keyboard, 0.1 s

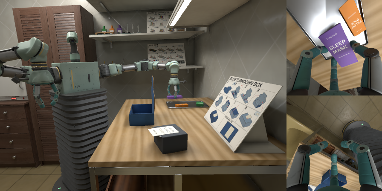R -447 168 730, 0 100 0, -10 0 99, 40, tips 0 -28 146, 24 14 147, -24 14 147. L 249 285 1371, 0 100 0, 1 0 -100, 54, tips 0 54 149, 21 -14 147, -21 -14 147. Base. Camera 1218, -1 20 98, 100 4 0

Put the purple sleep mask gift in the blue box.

L> a22 r6 s6 q2 x15
